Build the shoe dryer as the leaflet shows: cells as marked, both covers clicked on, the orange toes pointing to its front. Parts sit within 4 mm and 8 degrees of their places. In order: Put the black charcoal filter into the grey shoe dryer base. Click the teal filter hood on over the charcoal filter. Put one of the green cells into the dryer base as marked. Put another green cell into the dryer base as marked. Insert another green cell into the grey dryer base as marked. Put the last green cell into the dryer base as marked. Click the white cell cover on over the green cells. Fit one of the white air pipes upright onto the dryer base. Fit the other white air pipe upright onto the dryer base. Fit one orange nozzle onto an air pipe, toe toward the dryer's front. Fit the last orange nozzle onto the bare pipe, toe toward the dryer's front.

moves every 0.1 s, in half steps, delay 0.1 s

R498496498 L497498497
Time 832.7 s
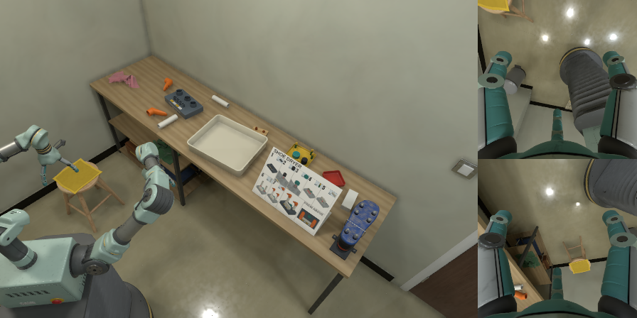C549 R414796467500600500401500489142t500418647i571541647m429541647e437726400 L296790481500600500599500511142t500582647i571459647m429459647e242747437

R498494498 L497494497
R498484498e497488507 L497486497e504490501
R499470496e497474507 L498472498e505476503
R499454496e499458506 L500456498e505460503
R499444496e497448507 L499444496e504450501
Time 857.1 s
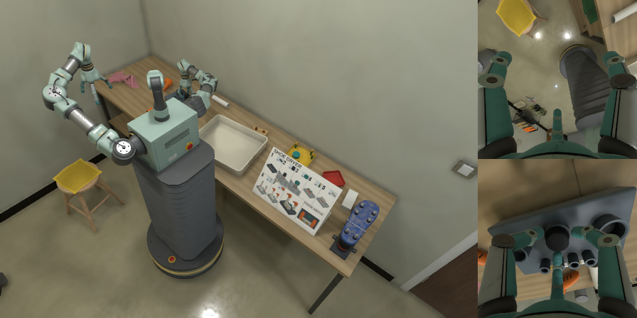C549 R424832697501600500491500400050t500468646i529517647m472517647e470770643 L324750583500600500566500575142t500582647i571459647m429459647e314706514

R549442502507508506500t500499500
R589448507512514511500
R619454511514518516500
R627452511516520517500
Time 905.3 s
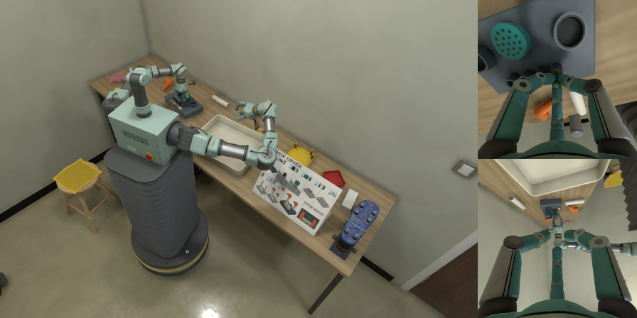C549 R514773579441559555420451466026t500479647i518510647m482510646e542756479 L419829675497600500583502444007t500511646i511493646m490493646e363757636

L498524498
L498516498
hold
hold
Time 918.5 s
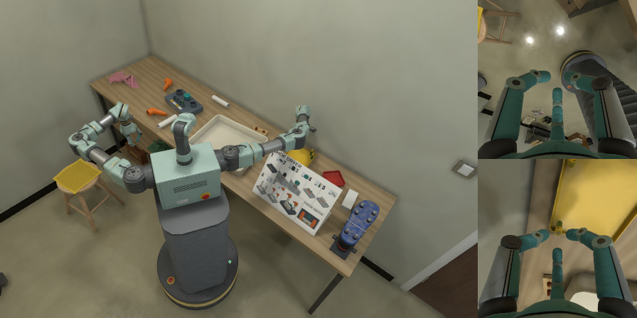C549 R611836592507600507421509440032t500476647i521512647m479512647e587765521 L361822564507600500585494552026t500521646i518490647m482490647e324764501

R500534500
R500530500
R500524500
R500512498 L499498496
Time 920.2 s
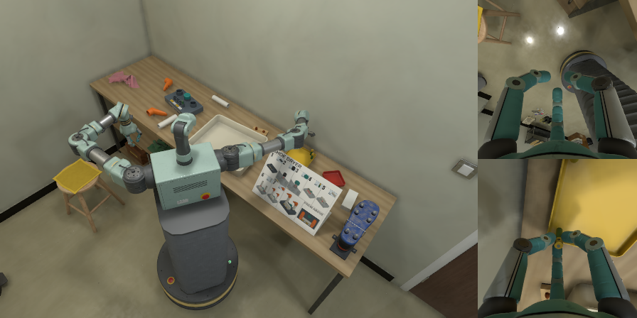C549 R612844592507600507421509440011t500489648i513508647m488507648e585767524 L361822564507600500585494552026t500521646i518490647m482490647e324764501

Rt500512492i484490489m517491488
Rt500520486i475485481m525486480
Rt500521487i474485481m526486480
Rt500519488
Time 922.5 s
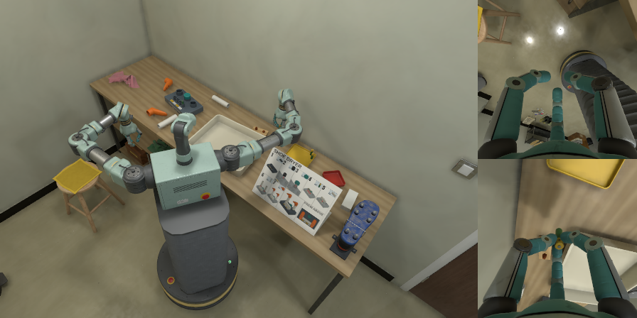C549 R577814604501600502424502436007t500491646i512507646m490505646e580762533 L361822564507600500585494552026t500521646i518490647m482490647e324764501

R404440520497496505500e465470548
R423450515m525488482
R444460508497498503500
R468476504
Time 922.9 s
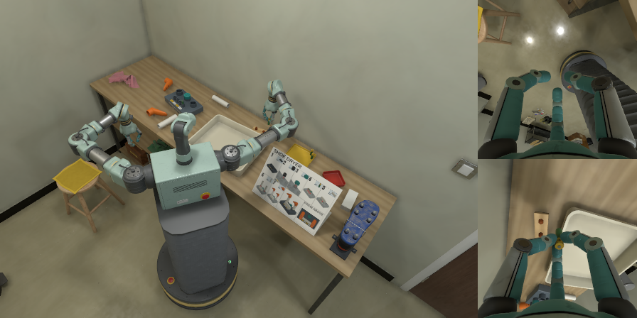C549 R563806607499600500425499434007t500491646i512507646m490505646e576758539 L361822564507600500585494552026t500521646i518490647m482490647e324764501

R485488500
hold
hold
hold
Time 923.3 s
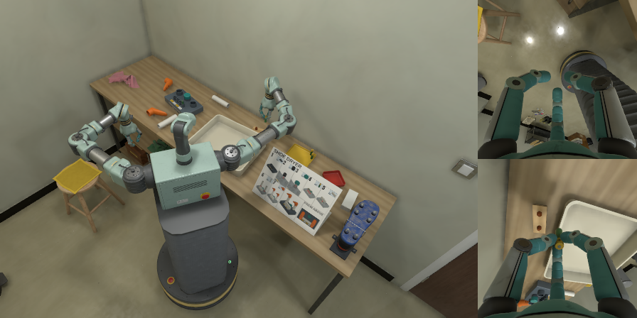C549 R559803608498600499425498434007t500491646i512507646m490506646e575757541 L361822564507600500585494552026t500521646i518490647m482490647e324764501

hold
B503500504
B511501515
B521503530
B532504545
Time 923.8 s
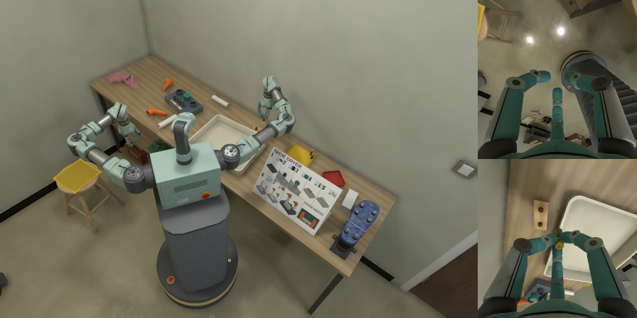C549 R554803613498600499427498432007t500491646i512507646m490506646e573757544 L357821563506600501584494554026t500521646i518490647m482490647e323764501

Rt500518489i473487480m526488481 B541505557
B546507565
B548507567
B546507566
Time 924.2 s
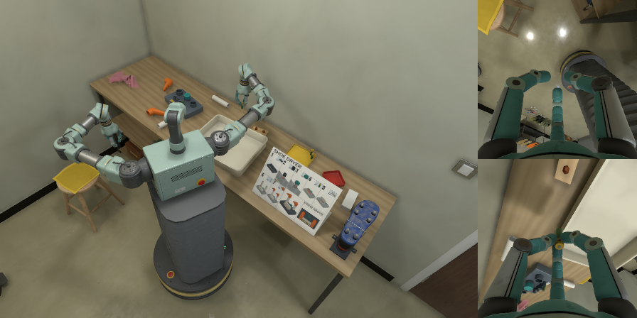C549 R516804645498600498440497420007t500491646i512507646m490506646e549757577 L331822562507600501573495568026t500521646i518490647m482490647e310764494

B542506560
B535505550
B526503537
B514502521
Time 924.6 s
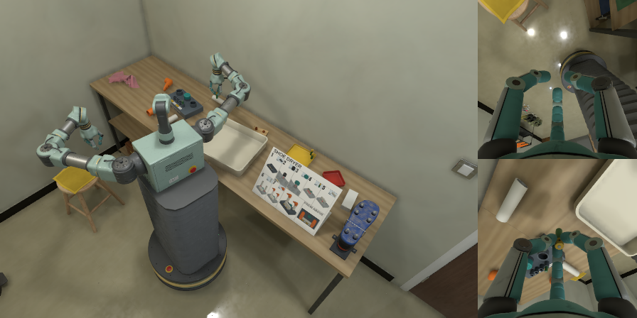C549 R476803667499600498454498411007t500491646i512507646m490506646e519757607 L307822555507600502561494579026t500521646i518490647m482490647e297764483

B507499511
B511492516
B523484530
B532479541
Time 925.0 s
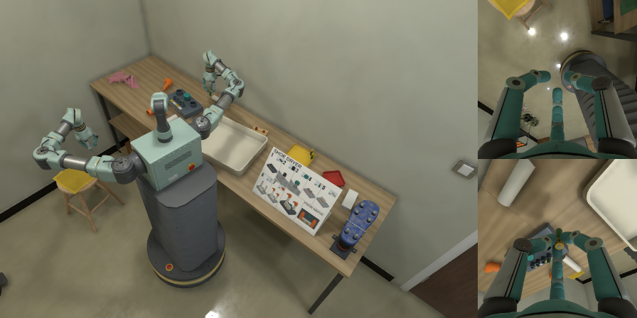C549 R464801674498600499460499408007t500491646i512507646m490506646e506757621 L302820550506600504555494583026t500521646i518490647m482490647e295764480

B533478542
B526483533
B513491516
hold
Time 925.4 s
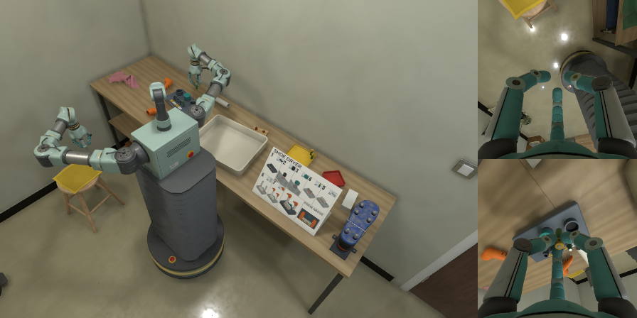C549 R441805694500600497469497405007t500491646i512507646m490506646e491757641 L293823556507600502547495588026t500521646i518490647m482490647e294764480

hold
hold
hold
hold
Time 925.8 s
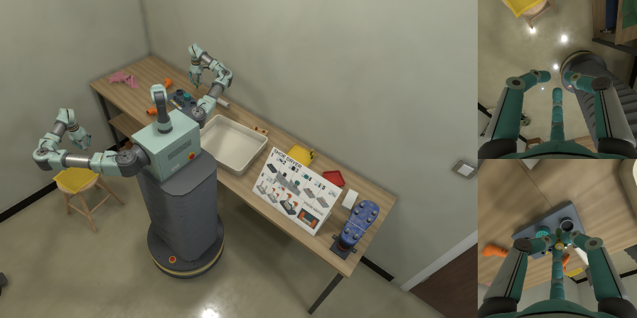C549 R445802688498600499469498405007t500491646i512507646m490506646e492757640 L295821551506600504547494588026t500521646i518490647m482490647e295764479

hold
hold
hold
hold
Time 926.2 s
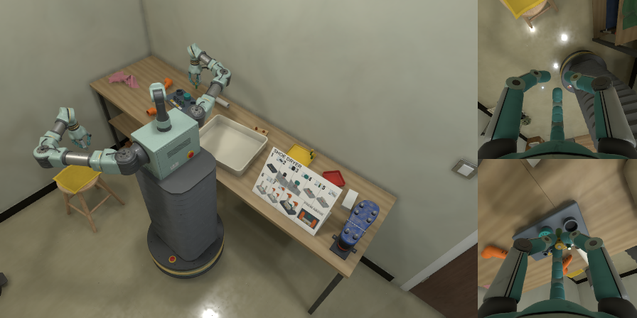C549 R443803691499600498469498405007t500491646i512507646m490506646e491757640 L294822553506600503547494588026t500521646i518490647m482490647e295764480

hold
hold
hold
R475510501 L501498498
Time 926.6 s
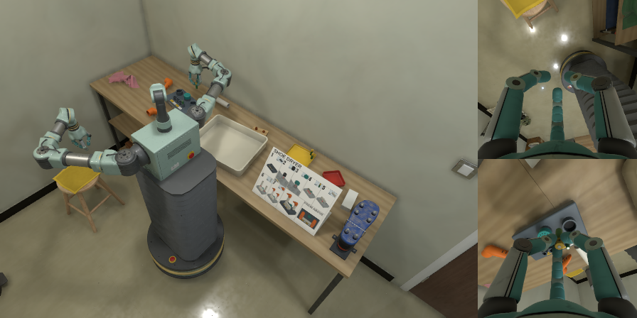C549 R443803690499600498469498405007t500491646i512507646m490506646e491757640 L294822553506600503547494588026t500521646i518490647m482490647e295764480

R448520501
R413534506502500499500
R393544509
R382550512504500499500
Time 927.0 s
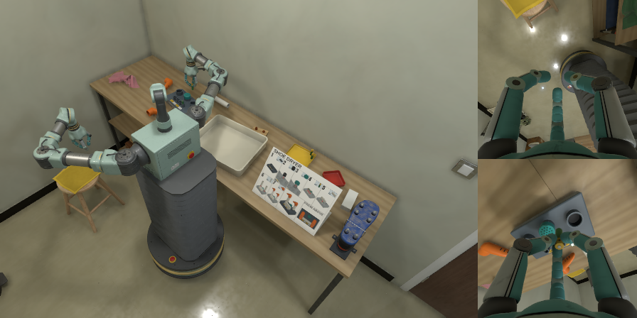C549 R431809692500600499469499405007t500491646i512507646m490506646e481759644 L294822553506600503547494588026t500521646i518490647m482490647e295764480

R380550511504500499500
R385548508
R391544508504500499500
R413534506
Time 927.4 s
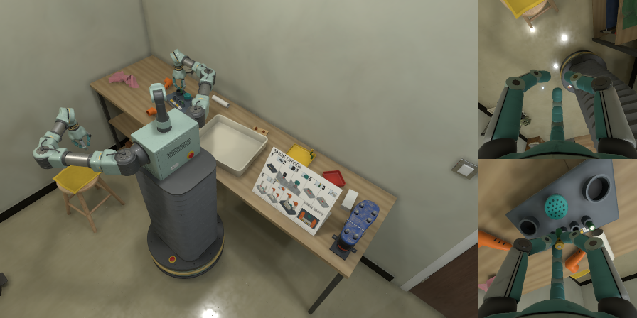C549 R411818695500600500469500405007t500491646i512507646m490506646e463762647 L294822553506600503547494588026t500521646i518490647m482490647e295764480

R434524504
R465512500
hold
hold
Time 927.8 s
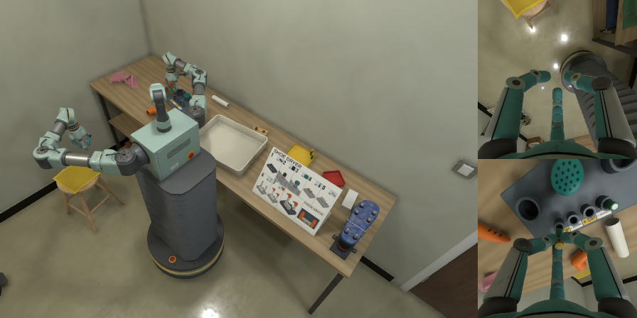C549 R402822695501600501469501405007t500491646i512507646m490506646e455764647 L294822553506600503547494588026t500521646i518490647m482490647e295764480

Rt501517490m527489481
R501496498
hold
hold
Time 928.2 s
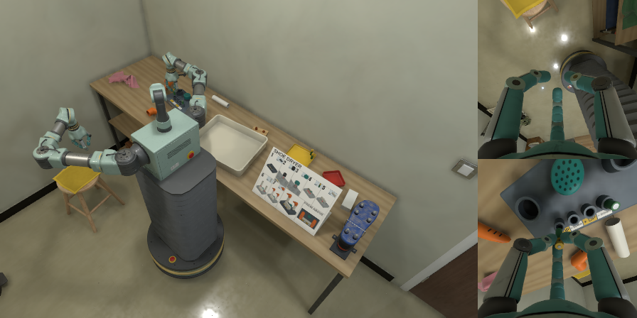C549 R402822695500600501469501405007t500491646i512507646m490506646e454764647 L294822553506600503547494588026t500521646i518490647m482490647e295764480

R503504497499500502500
R506512495
R506520495
R503522497499500502500
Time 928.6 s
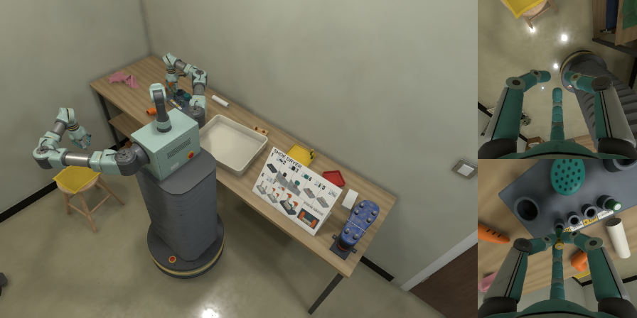C549 R402824695500600501469501405007t500491646i512507646m490506646e455766647 L294822553506600503547494588026t500521646i518490647m482490647e295764480

R501524496
R501524496
R499524496
R501524496
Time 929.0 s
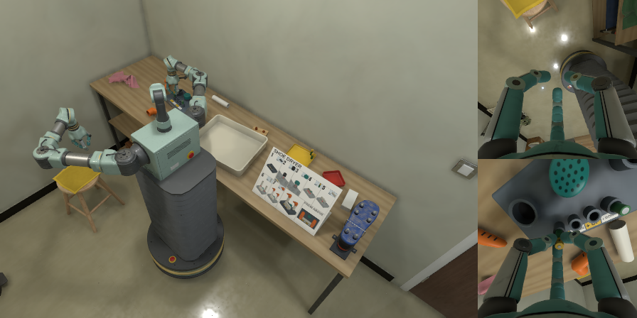C549 R403829695499600501469500405007t500491646i512507646m490506646e455768647 L294822553506600503547494588026t500521646i518490647m482490647e295764480

R501524496
R501522496
R501514496
hold
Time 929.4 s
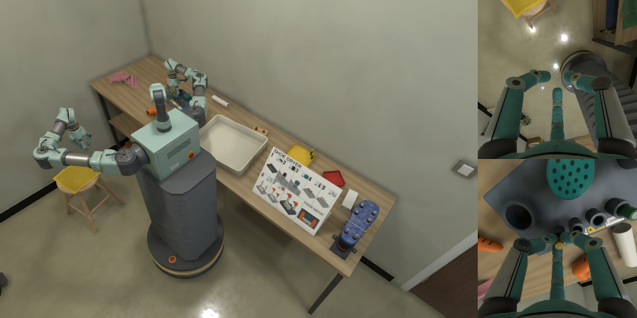C549 R403832695499600501469500405007t500491646i512507646m490506646e455770647 L294822553506600503547494588026t500521646i518490647m482490647e295764480

hold
hold
R501500498t501513493i478491486m521491487
R499496498t500504498i492497496m507497496
Rt500499500i501500500m499500500
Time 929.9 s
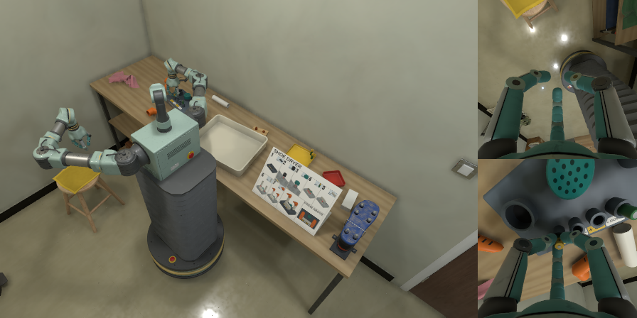C549 R403832695499600501469500405008t500491646i513507646m490506646e455770646 L294822553506600503547494588026t500521646i518490647m482490647e295764480

R501496496t500498500i501501500m498501500
R501496496t500497500i502501500m498501500
Rt500496500i503502500m497502500
Rt500491500i506504500m494503500
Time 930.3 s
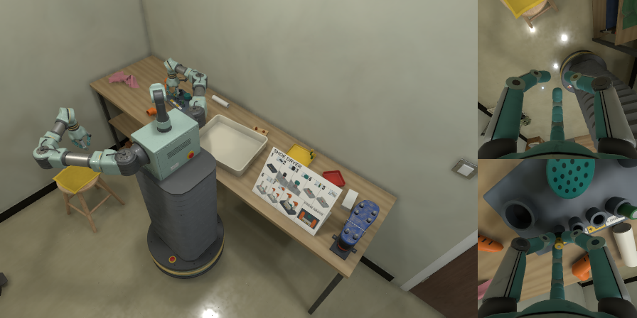C549 R402832695499600501469500405014t500487646i515508646m487508646e455770647 L294822553506600503547494588026t500521646i518490647m482490647e295764480

Ri506504500m495503500
Ri502502500
R503496497i499500500
hold
hold
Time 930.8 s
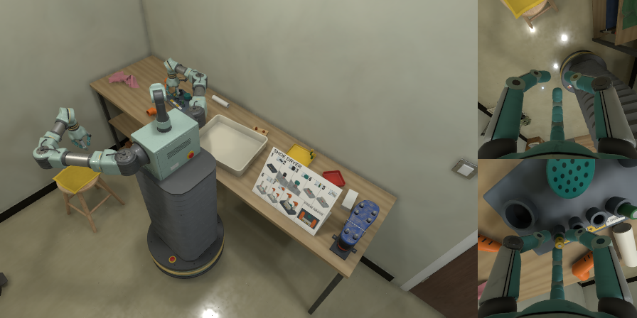C549 R402832695499600501469500405026t500479646i519511646m482510646e455770647 L294822553506600503547494588026t500521646i518490647m482490647e295764480

hold
R501488496
R501476496
R503458497
R509446496502502501500
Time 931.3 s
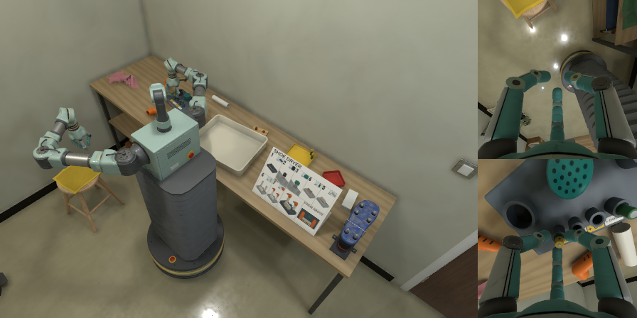C549 R403831695499600501469500405026t500479646i518511646m482510646e456770647 L294822553506600503547494588026t500521646i518490647m482490647e295764480

R538438498507508504500
R570438502513514506500
R594436504516520509500
R596440505516520509500
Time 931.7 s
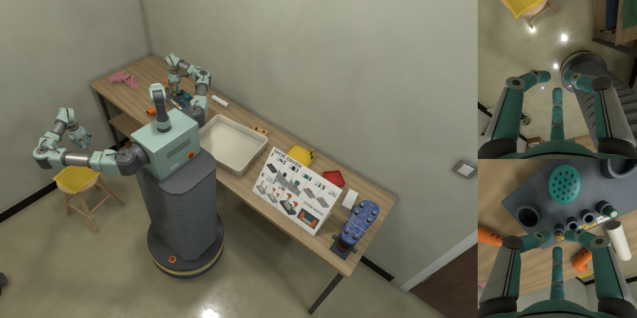C549 R410820696497600506464504407026t500479646i518511646m482510646e469764646 L294822553506600503547494588026t500521646i518490647m482490647e295764480

R578448504514518510500
R556460502510514507500
R529474500
R513486498
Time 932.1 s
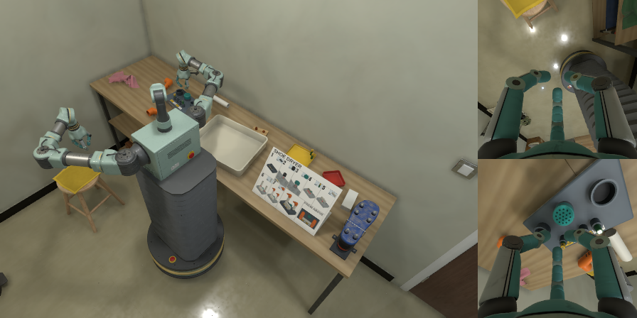C549 R423812697493599514454509412026t500479646i518511646m482510646e482763644 L294822553506600503547494588026t500521646i518490647m482490647e295764480

R503494497
hold
hold
B499500499
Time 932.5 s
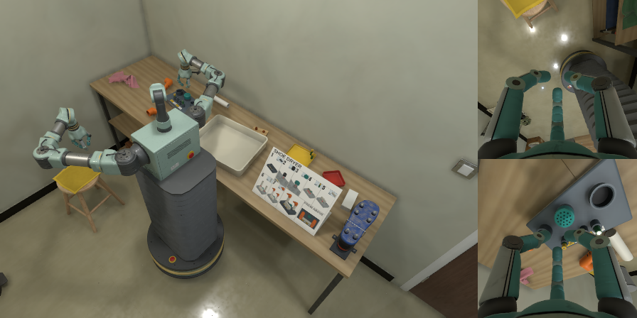C549 R424811697493599515453510412026t500479646i518511646m482510646e482762643 L294822553506600503547494588026t500521646i518490647m482490647e295764480

B492502495
B479506488
B465511480
B453515473
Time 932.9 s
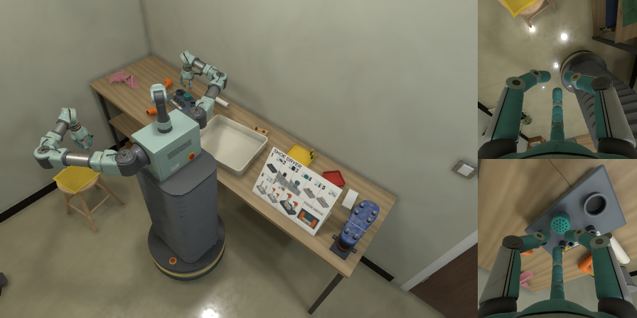C549 R433813692494599514451509414026t500479646i518511646m482510646e491762634 L299823552506600502550495586026t500521646i518490647m482490647e298763477

B446518468
B443519467
B446518468
B453515472
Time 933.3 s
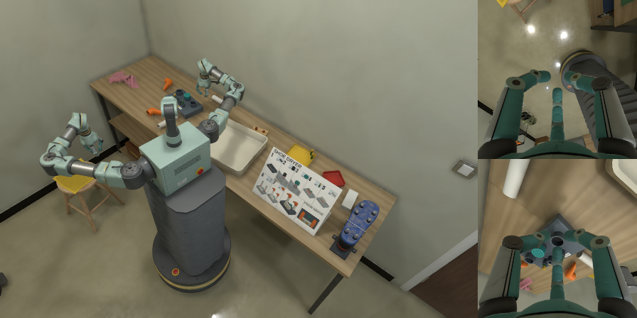C549 R461811670494599516443510418026t500479646i518511646m482510646e510762614 L316821541506600503557494582026t500521646i518490647m482490647e305763470

B465511478
B478507487
B490503493
B491498488
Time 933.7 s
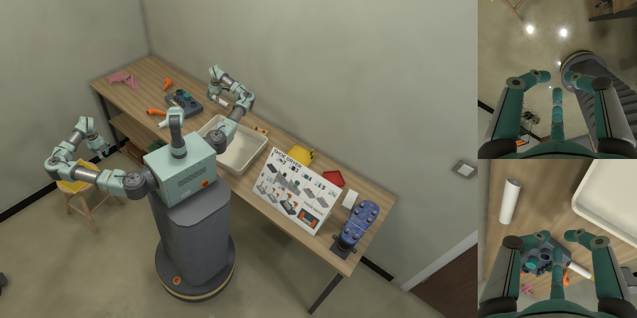C549 R477811656495599516439510421026t500479646i518511646m482510646e524763594 L324822536506600502562494578026t500521646i518490647m482490647e312764465

B481495473
B468494455
B458493442
B451492435
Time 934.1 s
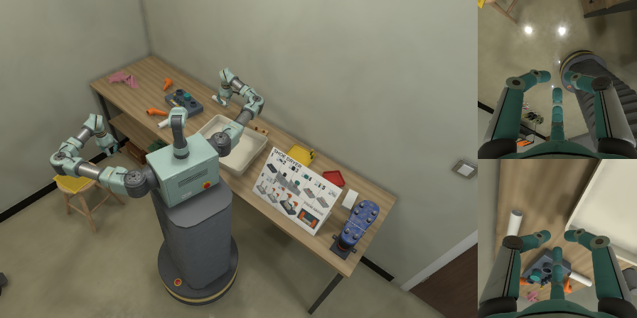C549 R507812645498599516430510429026t500479646i518511646m482510646e549762575 L342822543507600501571494571026t500521646i518490647m482490647e321763472

B449492433
B453493437
B461493445
B471495458
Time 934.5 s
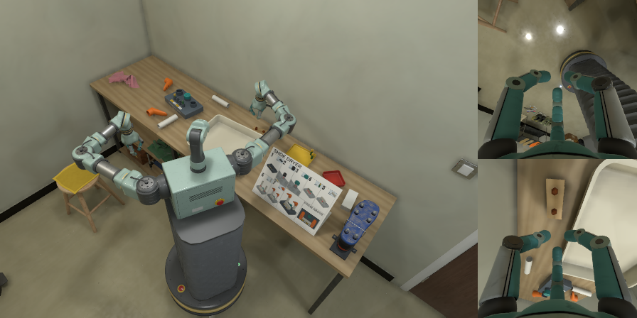C549 R554811615500599517418509443026t500479646i518511646m482510646e580762542 L373821546506600500582494556026t500521646i518490647m482490647e339764482

B482497475
hold
hold
hold
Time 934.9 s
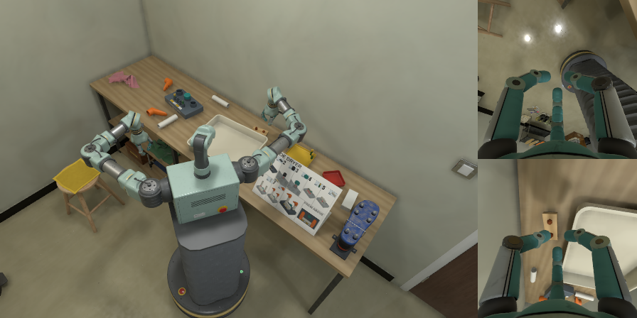C549 R563811608501599516416510447026t500479646i518511646m482510646e587762533 L379822548507600500585494553026t500521646i518490647m482490647e344764484

hold
hold
hold
hold
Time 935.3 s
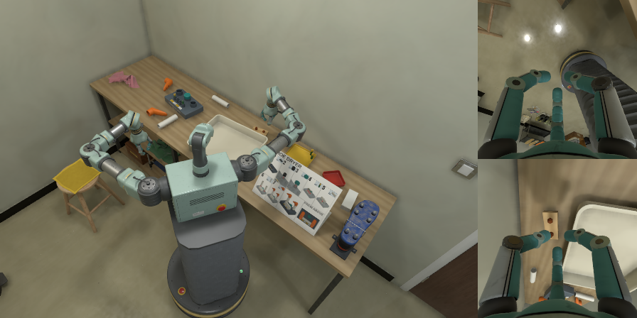C549 R564811608501599516416510447026t500479646i518511646m482510646e587762533 L379822548507600500585494553026t500521646i518490647m482490647e343764484

hold
hold
R525498486500510500500t500497500i503501500m497502500
R557500472500522502500
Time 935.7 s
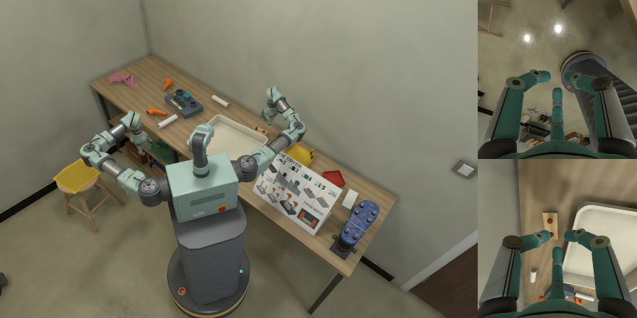C549 R564812608501599516415510448027t500478646i519511646m481511646e587762532 L379822548507600500585494553026t500521646i518490647m482490647e343764484

R590506455499534502500
R607514447499540502500
R616520445499544502500
R619524446499546502500
